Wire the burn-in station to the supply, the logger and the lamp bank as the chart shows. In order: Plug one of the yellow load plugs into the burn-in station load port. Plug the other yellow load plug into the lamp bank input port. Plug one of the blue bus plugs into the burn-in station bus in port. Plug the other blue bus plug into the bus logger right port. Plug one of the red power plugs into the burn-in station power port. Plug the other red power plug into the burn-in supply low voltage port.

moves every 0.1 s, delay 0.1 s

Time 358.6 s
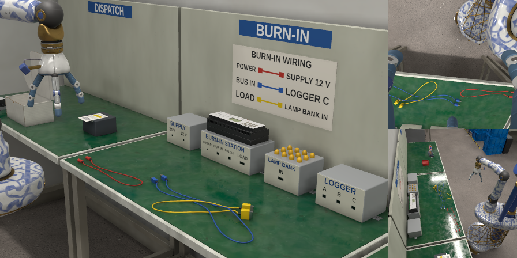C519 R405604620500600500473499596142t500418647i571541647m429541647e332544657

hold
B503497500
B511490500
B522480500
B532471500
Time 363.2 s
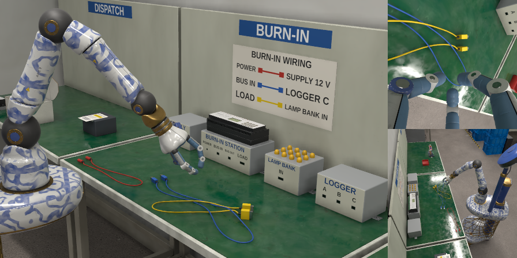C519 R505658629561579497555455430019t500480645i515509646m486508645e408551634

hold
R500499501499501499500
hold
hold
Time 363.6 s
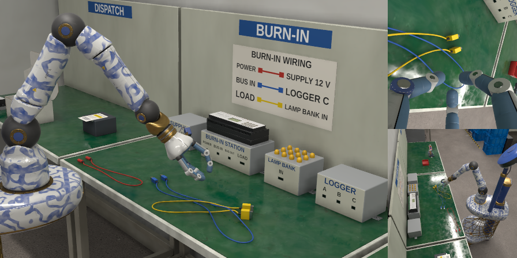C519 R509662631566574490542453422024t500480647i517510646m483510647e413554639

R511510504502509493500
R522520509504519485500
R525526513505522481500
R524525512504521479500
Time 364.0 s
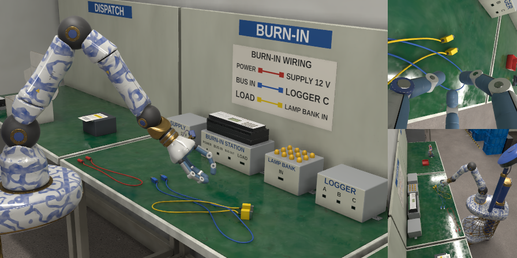C519 R514666632571568483527451417024t500480647i517510647m483510647e419558642

R524525511504518479500
R525526510503514480500
R521524508502509486500
R516520505501504493500
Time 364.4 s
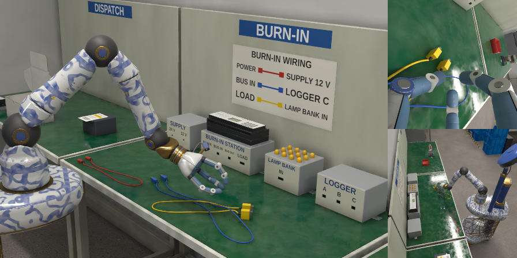C519 R524676636581547466490454412024t500480647i517510647m483510647e436573651

R509512503
hold
hold
hold
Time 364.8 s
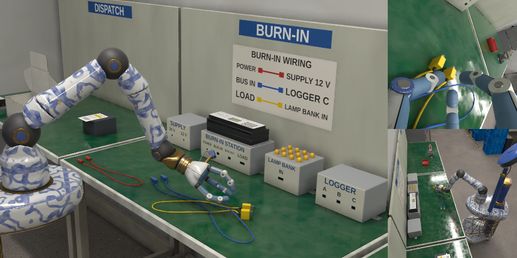C519 R529681637583543463484455412024t500480647i517510647m483510647e441581653

R509502500499498500500
R518504500499497500500
R523509499500496499500
R522514499
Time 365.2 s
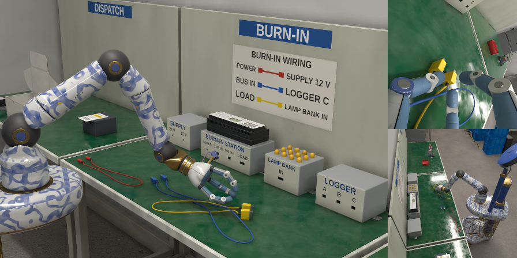C519 R532682637583542464486454412024t500480647i517510647m483510647e442583653

R517516498500498500500
R511515499
R506513499
R503511500
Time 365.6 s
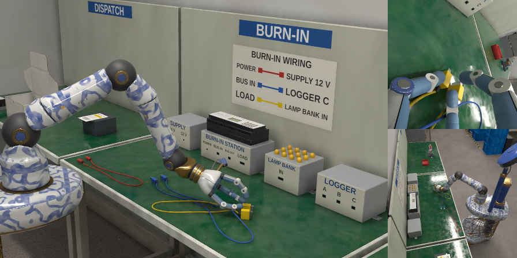C519 R540689637584542467488454412024t500480647i517510647m483510647e447590651

R501506500
hold
hold
Rt500503500i498499500m502499500
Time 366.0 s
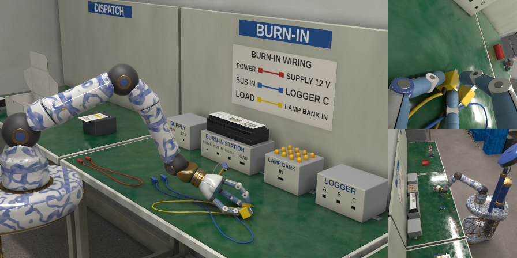C519 R540692637585542467489454412024t500480647i517510647m483510647e448593651

Rt500505500i496498500m505497500
Rt500505500
Rt500505500i496497500m505497500
Rt500501500i496497500m501499500
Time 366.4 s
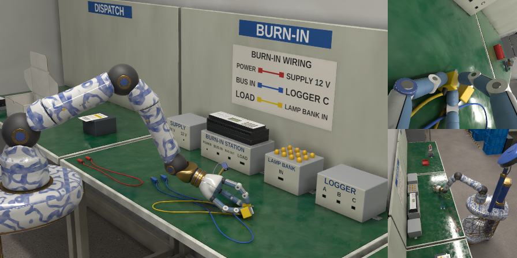C519 R540692637585542467489454412017t500484647i515509647m486508647e448593651

Ri496497500
Ri495498500m500499499
Rt500503499i499500500m503498499
Rt500510496i490495494m512493494
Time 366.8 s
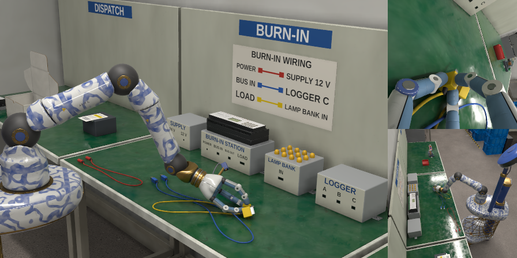C519 R540692637585542467489454412014t500484647i511506647m486508648e448593651

Rt500517492i482490488m520488488
Rt500517491i481489487m521487486
Rt500517491
Ri482489487m520486486
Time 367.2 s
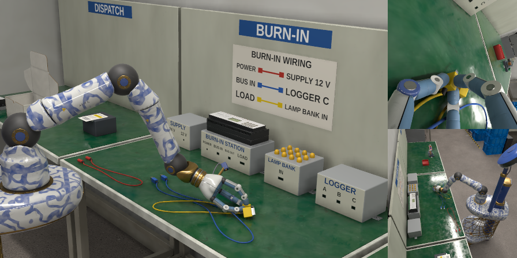C519 R540691637585542467489454412009t500486647i509505646m489508647e448593651

Rt500517491i481489487m521486486
Ri481489486
Rt500518490i480488486m521486485
Rm521485485
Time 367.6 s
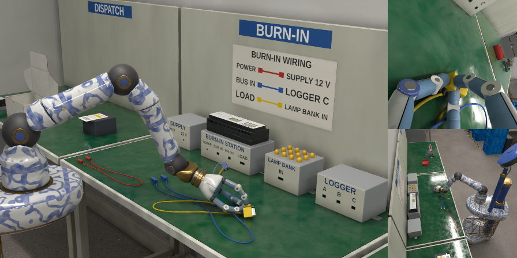C519 R541691637585542467489454412009t500486647i508505646m490508646e448593651

Ri480488485m522485484
Rt500519490i479488485
Rt500520489i479487484m523484483
R500495500t500521488i477486483m524483482
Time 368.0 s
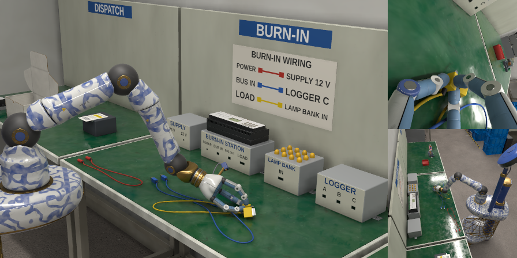C519 R541691637585542467488454412008t500487647i508505646m490509646e448593651

R500490499i476486482m525483481
R500482500t500521488
R500477500i482490485
R500474500
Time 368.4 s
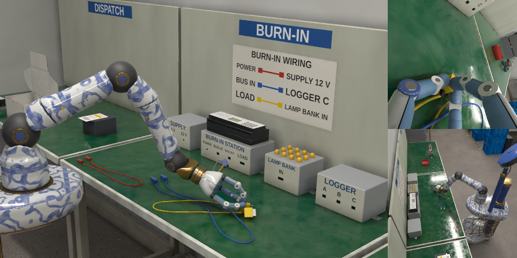C519 R541688636585542467488454412004t500487646i504502643m492510646e447590651

R500475500
R500483500
hold
hold
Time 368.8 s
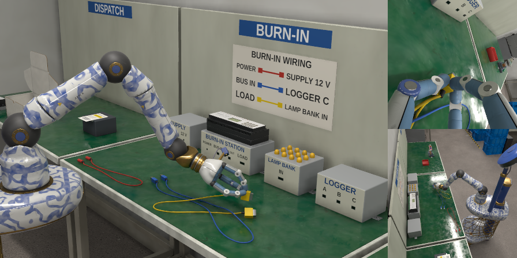C519 R540678636585542467489454412004t500487646i504502643m493510646e443583651

hold
R503501510
R506503520
R507509527
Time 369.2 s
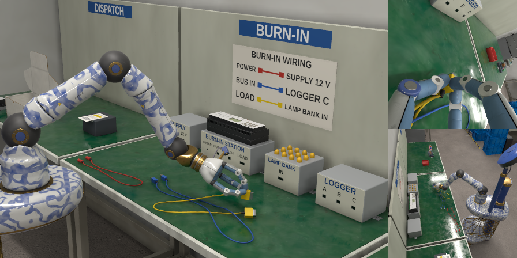C519 R541678637585542467488454412004t500487646i504502643m493510646e443583651

R507514527
R506518520
R504518513
R502516507
